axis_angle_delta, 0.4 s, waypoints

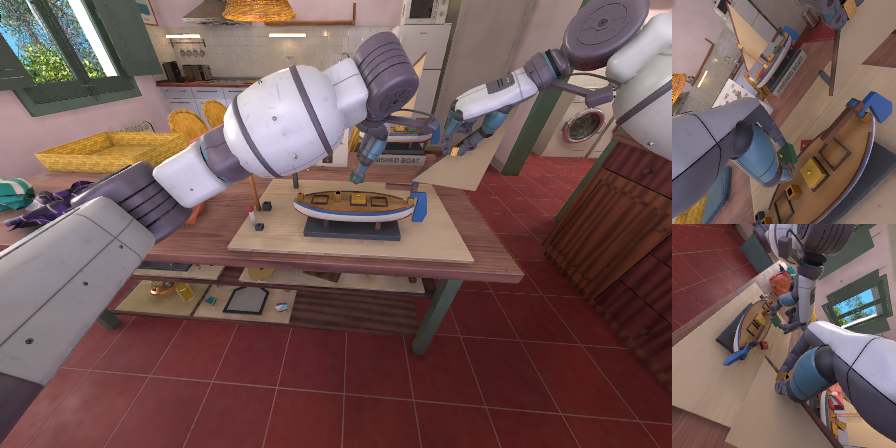R 823 -242 231, 41 3 -91, 8 99 7, 1, tips 22 44 153, 24 74 155, 9 56 79. L 810 -18 168, 10 29 -95, -98 21 -4, 17, tips 21 -31 153, 23 -83 155, 9 -55 79. Base. Camera 268 6 411, 79 6 -61, 7 -100 0

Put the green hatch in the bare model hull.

right position: 0.0 0.0 0.0; gripper: 0.0; thumb: 0.0 0.7 -0.2; index: 0.1 -0.7 -0.2; middle: 0.0 0.0 0.0
left position: -2.7 -3.6 -1.2; rotation: 0.00 0.02 1.00 11.2; gripper: 0.3; thumb: 0.0 -0.3 -0.1; index: 0.0 0.3 -0.1; middle: 0.0 0.0 0.3
base: 0.0 0.0 0.0
